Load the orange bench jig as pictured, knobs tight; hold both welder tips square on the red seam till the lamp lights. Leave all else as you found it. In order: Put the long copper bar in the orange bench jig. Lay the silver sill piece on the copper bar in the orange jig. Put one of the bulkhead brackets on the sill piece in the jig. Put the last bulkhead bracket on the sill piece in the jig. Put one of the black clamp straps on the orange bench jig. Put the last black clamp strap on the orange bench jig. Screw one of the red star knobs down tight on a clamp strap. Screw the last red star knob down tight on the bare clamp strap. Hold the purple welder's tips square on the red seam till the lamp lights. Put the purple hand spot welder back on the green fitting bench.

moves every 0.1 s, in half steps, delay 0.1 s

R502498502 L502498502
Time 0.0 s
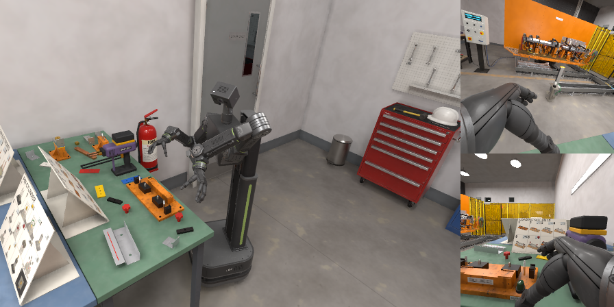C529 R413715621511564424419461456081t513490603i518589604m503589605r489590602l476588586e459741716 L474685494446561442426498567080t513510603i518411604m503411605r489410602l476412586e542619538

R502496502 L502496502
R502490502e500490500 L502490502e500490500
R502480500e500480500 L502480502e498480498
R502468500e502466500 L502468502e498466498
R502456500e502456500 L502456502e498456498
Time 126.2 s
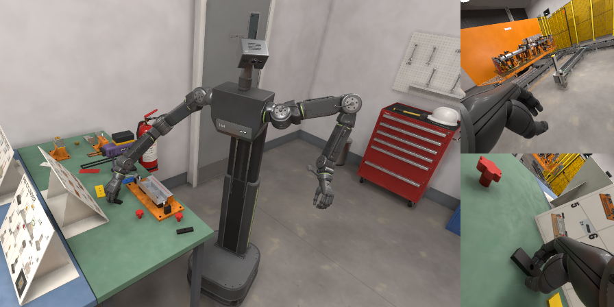C529 R370747549483598505474500404022t513522605i520556606m505556606r492534555l482533550e420667621 L617695505469591474479520596018t512476605i517445605m503446605r490445602l477444592e644593563

Ri500493500m500494500
Rt500502499i500498499m500499499
Rt501508498i499496498m500497498r500500499l500500499
Rt501513496i499495498m500496497r500500497l500500498
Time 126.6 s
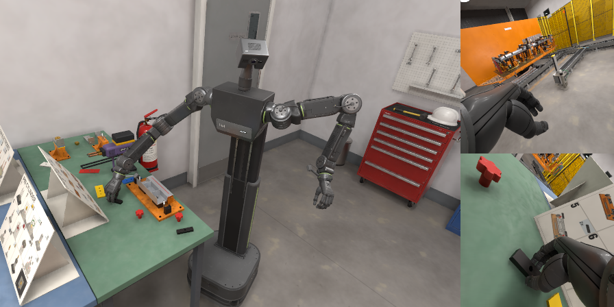C529 R370747549483598505474500404019t513522605i520554605m505553605r492534555l482533549e420667621 L617695505469591474479520596018t512476605i517445605m503446605r490445602l477444592e644593563

Rt501514496i499494498m500495498
R500496502t501514496i499493498m500494498l501500498
R500492502r500500498l501501498
R500476502r500500498
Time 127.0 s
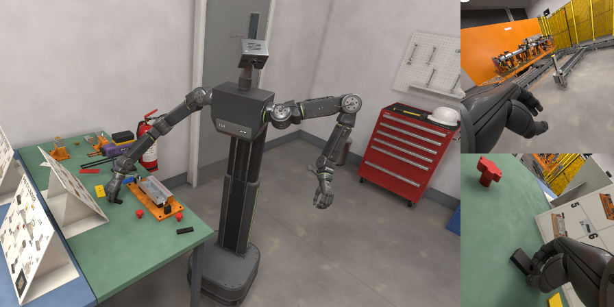C529 R370747549483598505474500404018t513523604i520554605m505553605r492534552l483533547e420667621 L617695505469591474479520596018t512476605i517445605m503446605r490445602l477444592e644593563

R500460500r500500498l500500498
R502444500
R502438502r500500498l500500498
R502444502
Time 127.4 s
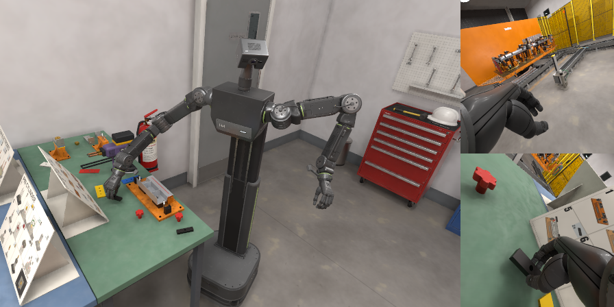C529 R370739549483598505474500404018t513523604i520554605m505553605r492534550l482533545e418664625 L617695505469591474479520596018t512476605i517445605m503446605r490445602l477444592e644593563

R500456502
R500474500r500501498l500501499
hold
hold
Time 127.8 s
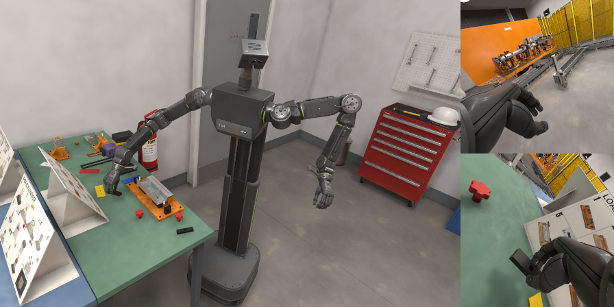C529 R370733549483598505474500404018t513523604i520554605m505553605r492535548l482534543e417661628 L617695505469591474479520596018t512476605i517445605m503446605r490445602l477444592e644593563

hold
R510476516498506500500r499501499l500501499
R521454534498512498500
R535426557498520498500
R546412571498528496500e510442598
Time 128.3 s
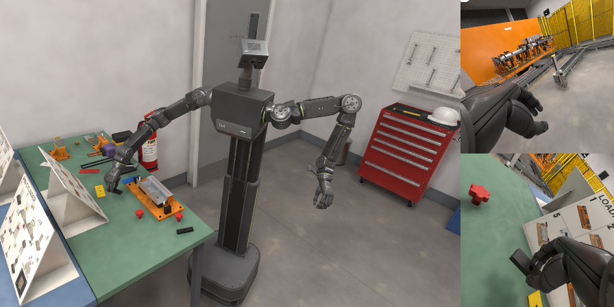C529 R372727553484599505468500405018t513523604i520554605m505553605r491536547l482535543e417657635 L617695505469591474479520596018t512476605i517445605m503446605r490445602l477444592e644593563

R558410583496534496500e526446607
R566422591496538494500e552468607
R570462600496540494500e582502600
R568502605496542494500e608528588
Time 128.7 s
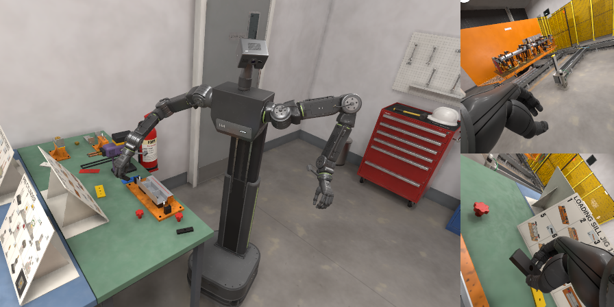C529 R383714568488599505449498414018t513523604i520554605m505553605r491536547l482535543e424651654 L617695505469591474479520596018t512476605i517445605m503446605r490445602l477444592e644593563

R560536599498540496500e613540568
R550550583498534496500
R535554555500522498500
R519550530500512498500
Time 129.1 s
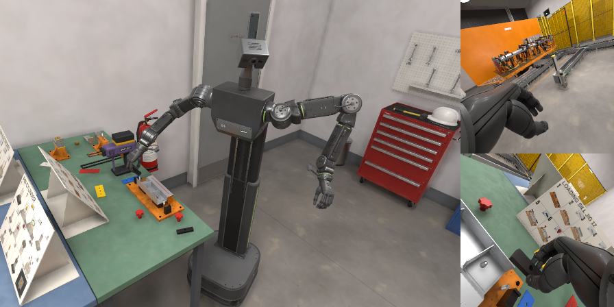C529 R392720582491599505433498425018t513523604i520554605m505553605r491536547l482535543e442658663 L617695506469591474479520596018t512476605i517445605m503446605r490445602l477444592e644593563

R508534510
R502518502
hold
hold
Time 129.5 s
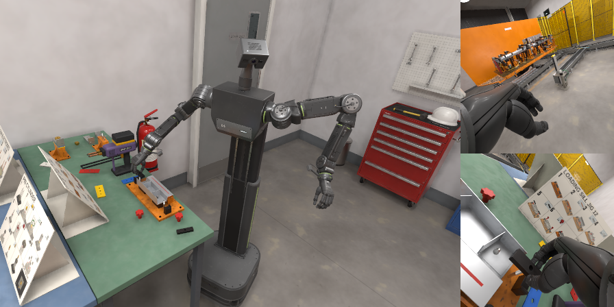C529 R393726584492600506431498428018t513523604i520554605m505553605r491536547l482535543e444660663 L617695505469591474479520596018t512476605i517445605m503446605r490445602l477444592e644593563

hold
hold
R500504500502504502500
R498508498504506502500
R498512498504508502500
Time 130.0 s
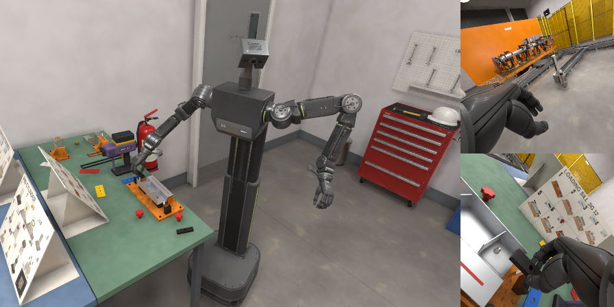C529 R393726584491599507430499429018t513523604i520554605m505553605r491536547l482535543e445661662 L617695505469591474479520596018t512476605i517445605m503446605r490445602l477444592e644593563

R498512498
R500514500
R500514500
R500514500500500502500
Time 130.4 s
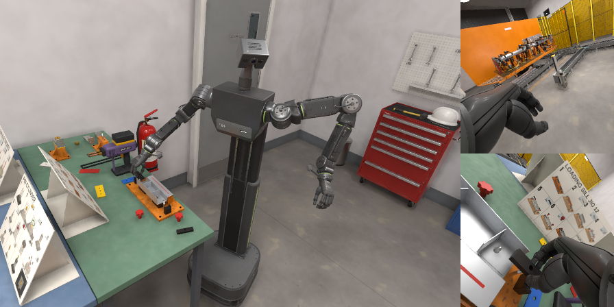C529 R393729584491599508428499431018t513523604i520554605m505553605r491536547l482535543e446663661 L617695505469591474479520596018t512476605i517445605m503446605r490445602l477444592e644593563

R500514500
R500512500
R500512500
R500512500
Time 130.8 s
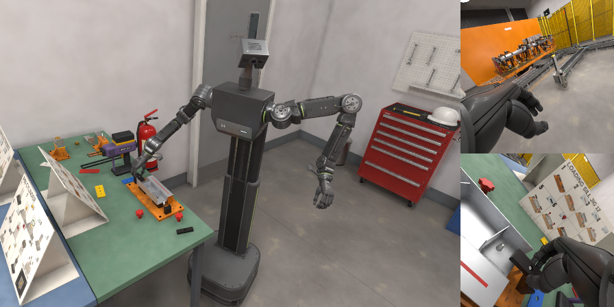C529 R393731584490599508428498430018t513523604i520554605m505553605r491536547l482535543e447665660 L617695505469591474479520596018t512476605i517445605m503446605r490445602l477444592e644593563

R500514500
R500514500
R500514500
R500514500
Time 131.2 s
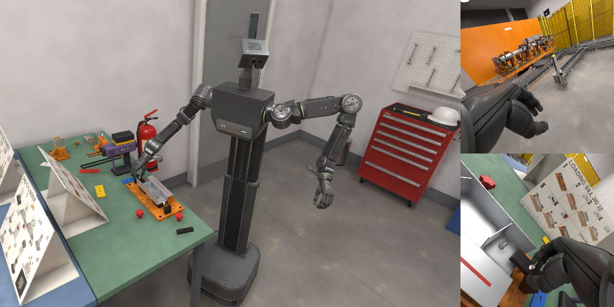C529 R393734584490599508428498431018t513523604i520554605m505553605r491536547l482535543e448666659 L617695505469591474479520596018t512476605i517445605m503446605r490445602l477444592e644593563

R500512500
hold
R500498500
R498498500
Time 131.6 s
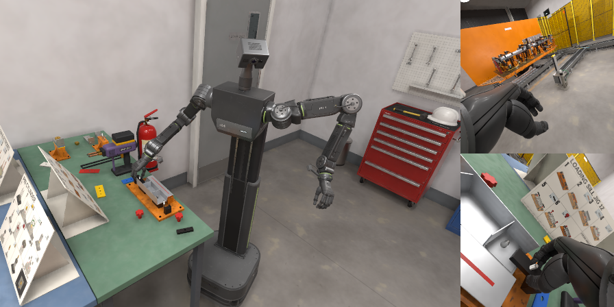C529 R393735584490599508428498430017t512524604i520553605m505553605r491536547l482535543e448667659 L617695505469591474479520596018t512476605i517445605m503446605r490445602l477444592e644593563

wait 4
Rt501508498i500495499m500496498
Rt500502500i500499500m500499500
Rt500499500i500501500m500501500
Rt500499500i499502500m500502500
Rt500498500i500502500m500502500
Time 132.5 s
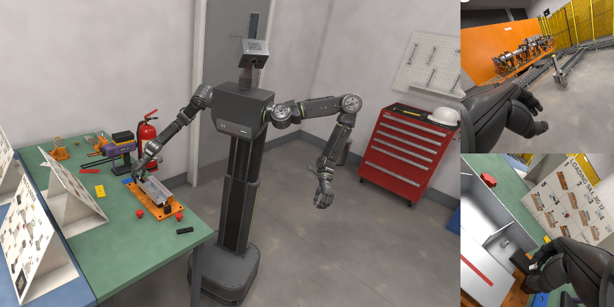C529 R393734584490599508428498431022t513521604i520556606m505555605r491536547l482535543e448666659 L617695505469591474479520596018t512476605i517445605m503446605r490445602l477444592e644593563

Rt500498500i500503500m500503500
Rt500494500i500507500m500507500r500500501l500499501
Rt500496500r500497503l501497503
Ri500504500r500498505l500499504
Rr500499503l500499503
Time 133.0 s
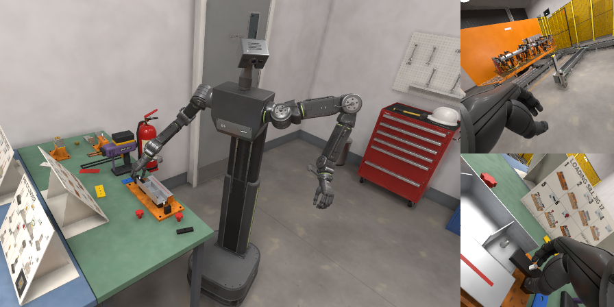C529 R393735584490599508428498431032t512517604i520562606m505562605r491533550l482533545e448666659 L617695505469591474479520596018t512476605i517445605m503446605r490445602l477444592e644593563

Rr500500502l500500504
Rr500501503
R500494500l501500503
R500472500r500501503
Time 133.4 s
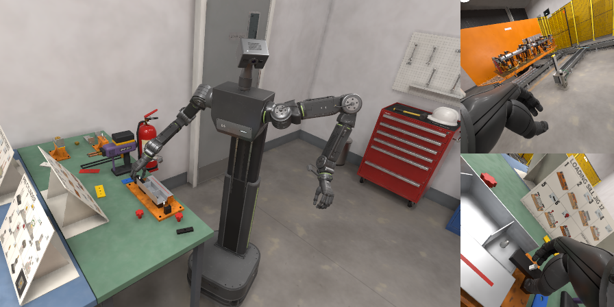C529 R393734584490599508428498430033t512517604i520562606m505562605r491534553l482533549e448666659 L617695505469591474479520596018t512476605i517445605m503446605r490445602l477444592e644593563

R500448502496502500500t500499500i500501500m500501500r500500502
R500426504484502502500
R500420504470504503500t500497500i500502500m500502500
R504422502454504507500t500498500
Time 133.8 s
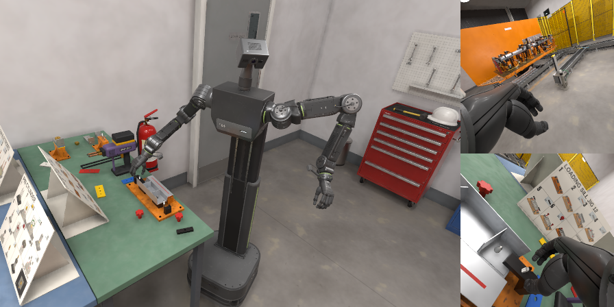C529 R393725584490599503428494431034t512516604i520563606m506563606r491534555l482533550e449662664 L617695505469591474479520596018t512476605i517445605m503446605r490445602l477444592e644593563

R514430490446500507500t500498500i500502500m500502500
R539444465448488503500
R561460435460474499500
R578478412476462495500
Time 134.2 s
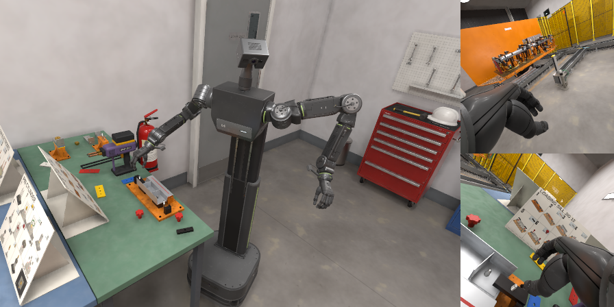C529 R399713579488595472431472433038t512514604i520565606m506565606r491534555l482533550e456659669 L617695506469591474479520596018t512476605i517445605m503446605r490445602l477444592e644593563

R586492400488456494500
R588498394494452492500
R590502394496452494500
R590502394498450494500
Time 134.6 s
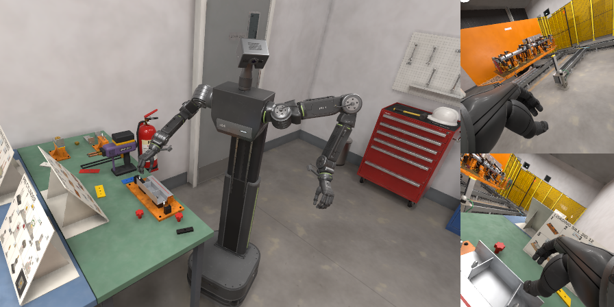C529 R412712563498594465447470421039t512514604i520565606m506565606r491534555l482533550e445659664 L617695505469591474479520596018t512476605i517445605m503446605r490445602l477444592e644593563

R592506396500450494500
R590510396504450494500
R590516396508450494500
R588522398510450496500
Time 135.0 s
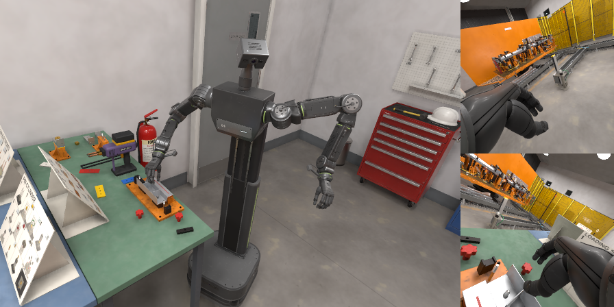C529 R428713545511594467471472408039t512514604i520565606m506565606r491534555l482533550e431662651 L617695505469591474479520596018t512476605i517445605m503446605r490445602l477444592e644593563

R586530398514452498500
R586536400516452500500
R586542398518452502500
R586548400522452504500
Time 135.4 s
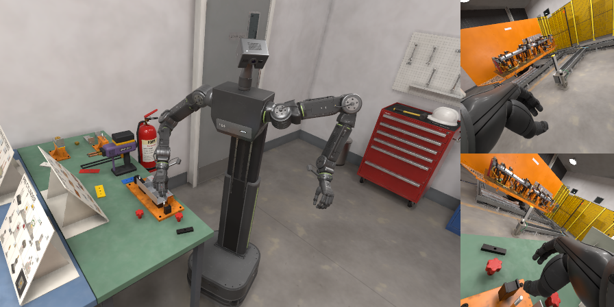C529 R444719528519596480498480402039t512514604i520565606m506565606r491534555l482533550e424668629 L617695505469591474479520596018t512476605i517445605m503446605r490445602l477444592e644593563

R584550402524452507500
R580548408524454507500
R572544418520460506500
R557534437516468504500
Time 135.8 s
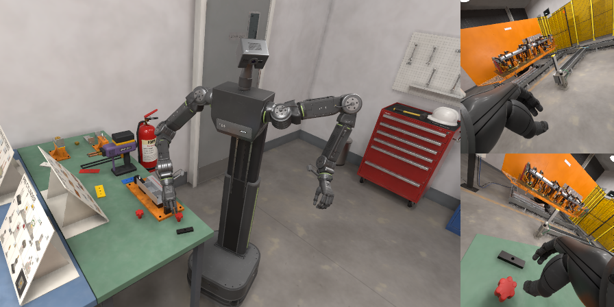C529 R458728512518598499526494404039t512514604i520565606m506565606r491534555l482533550e427674603 L617695505469591474479520596018t512476605i517445605m503446605r490445602l477444592e644593563

R539522457510478504500
R520510478
hold
hold
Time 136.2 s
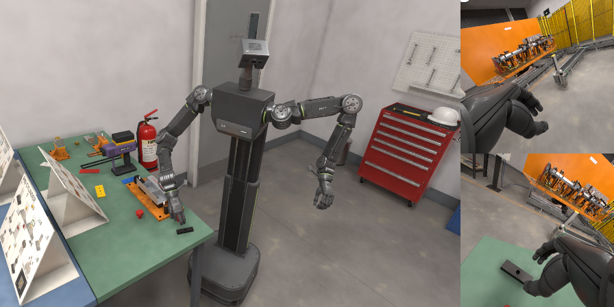C529 R465732504516598507538501407039t512514604i520565606m506565606r491534555l482533550e430675593 L617695505469591474479520596018t512476605i517445605m503446605r490445602l477444592e644593563

hold
R500500502500500500500
R504506502
R516522504
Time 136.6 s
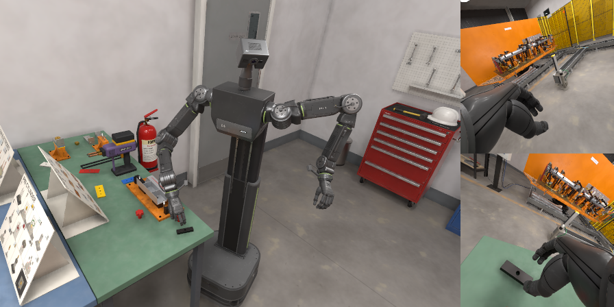C529 R465732504516598507538501407039t512514604i520565606m506565606r491534555l482533550e431675593 L617695505469591474479520596018t512476605i517445605m503446605r490445602l477444592e644593563

R528540507
R532554509
R530558509498500500500
R518554506
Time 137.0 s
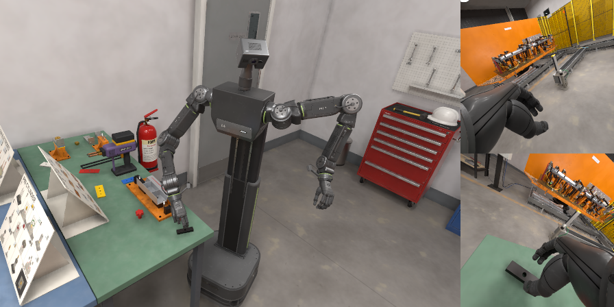C529 R470740505516598507538501407039t512514604i520565606m506565606r491534555l482533550e435678593 L617695505469591474479520596018t512476605i517445605m503446605r490445602l477444592e644593563

R510544504
R502526504
hold
hold
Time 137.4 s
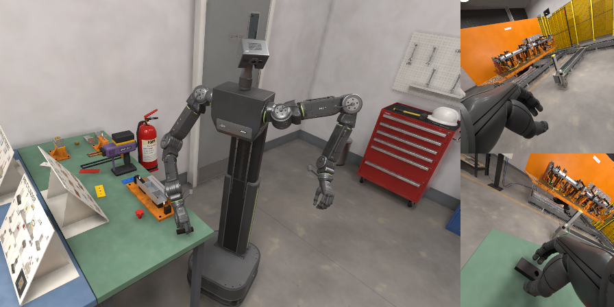C529 R471746506516598507538500407039t512514604i520565606m506565606r491534555l482533550e438680592 L617695505469591474479520596018t512476605i517445605m503446605r490445602l477444592e644593563

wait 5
R498498504
hold
hold
hold
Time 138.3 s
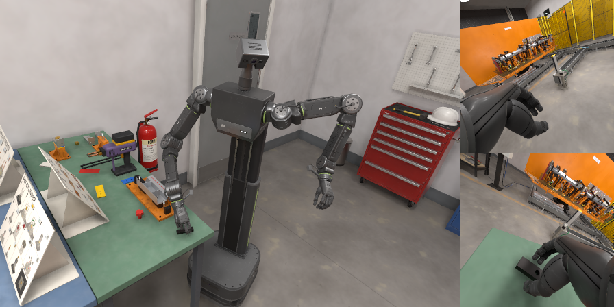C529 R471746506516599507538500407039t512514604i520565606m506565606r491534555l482533550e437680592 L617695505469591474479520596018t512476605i517445605m503446605r490445602l477444592e644593563

R500500502
R500502500
R502504500500502498500
R500506500
R500506502
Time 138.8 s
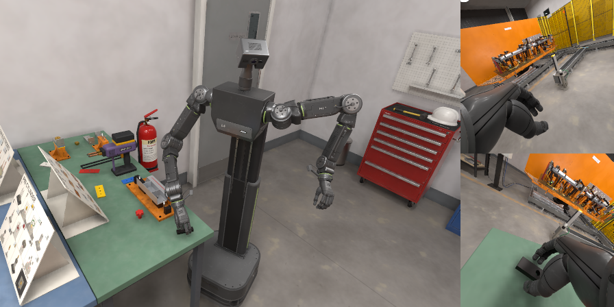C529 R472747506517598507537500407039t512514604i520565606m506565606r491534555l482533550e438680592 L617695505469591474479520596018t512476605i517445605m503446605r490445602l477444592e644593563

R498508502
R498508502
R498506502
R498498504
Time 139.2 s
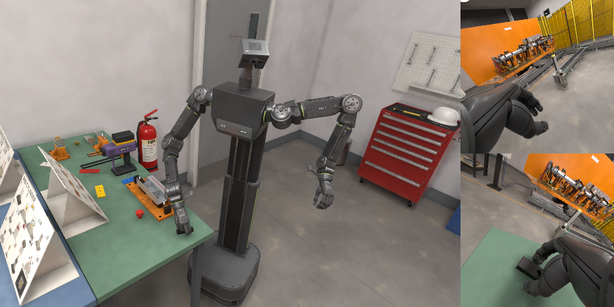C529 R472748505517598506537500407038t512514604i520565606m506565605r491534555l482533550e438680592 L617695505469591474479520596018t512476605i517445605m503446605r490445602l477444592e644593563

hold
Rm499501500
hold
hold
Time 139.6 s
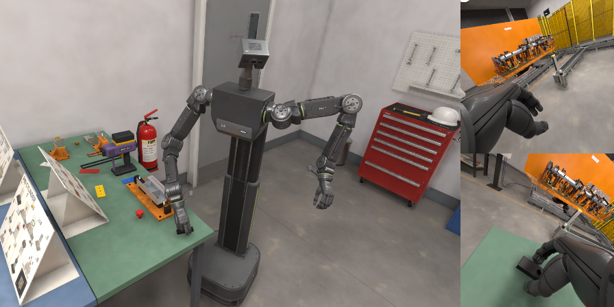C529 R471747506517598507537500407039t512514604i520565606m505566605r491534555l482533550e438680592 L617695505469591474479520596018t512476605i517445605m503446605r490445602l477444592e644593563

hold
R500498502
R500496502t500503500i500496499m501498500
Rt500505500i500494499m501495500
Ri500494500
Rt500505500i500496500m500495500
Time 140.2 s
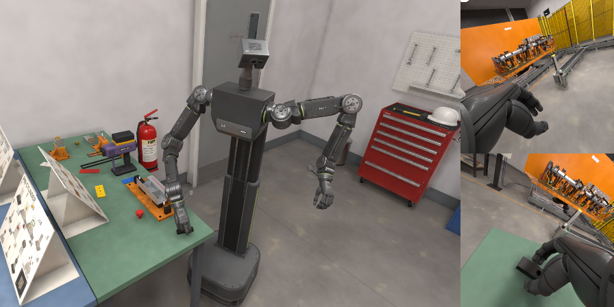C529 R472747506517598507537500407031t512517604i520560605m506562605r491534555l482533550e438680592 L617695505469591474479520596018t512476605i517445605m503446605r490445602l477444592e644593563

Rt500504500i500496500m500495500
Rt500504500i500495500m500495500
Rt500504500m500495500
Rt500504500i500501500m500495500
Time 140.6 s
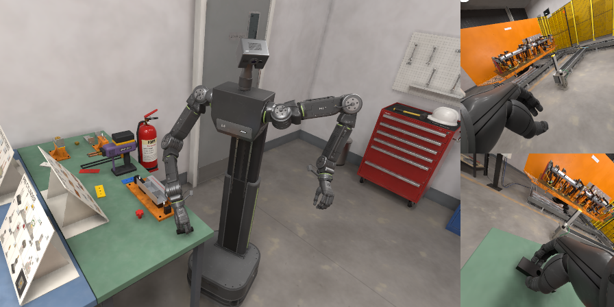C529 R472747506517598507537500407022t512522605i520555605m506556605r491534555l482533550e438680592 L617695505469591474479520596018t512476605i517445605m503446605r490445602l477444592e644593563

Rt500504500i500502500m500495500
Rt500502500i500498500m500499500
Rt501506498i500494499m499498498r500500499
Rt501511496i499492498m499495497r500500498l500500498
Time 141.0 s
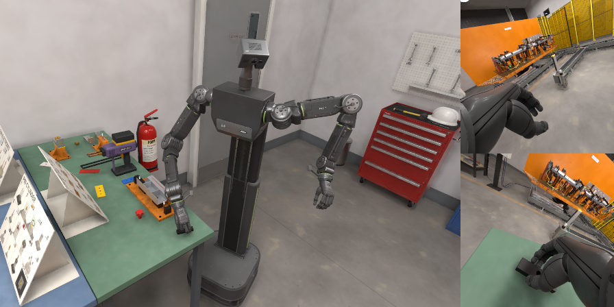C529 R472747506517598507537500407019t512523605i520554605m505555605r491534555l482533550e438680592 L617695505469591474479520596018t512476605i517445605m503446605r490445602l477444592e644593563

Rt501513496m499494497
R498496502i499494498m500494498r500500498
R498492502r500500498l501500498
R498476502r500500498
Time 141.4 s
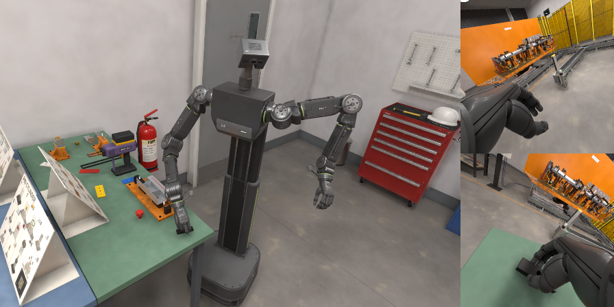C529 R472747506517598507537500407018t512524604i520554605m505555605r492534553l482533548e438680592 L617695505469591474479520596018t512476605i517445605m503446605r490445602l477444592e644593563

R500460502r500500498l501500498
R500444502
R500438502r500500498l500500498
R498444502
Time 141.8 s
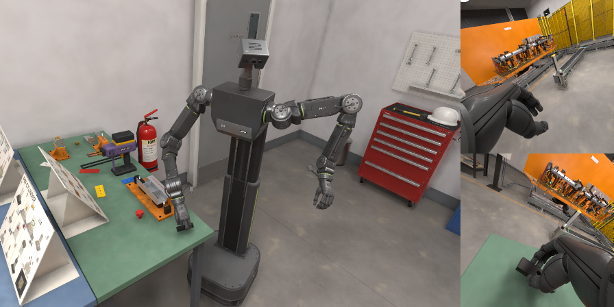C529 R472738506517598507537500407018t512524604i520554605m505555605r492534550l482533545e435679593 L617695505469591474479520596018t512476605i517445605m503446605r490445602l477444592e644593563

R498456502
R498474504r500501498l500501498
hold
hold
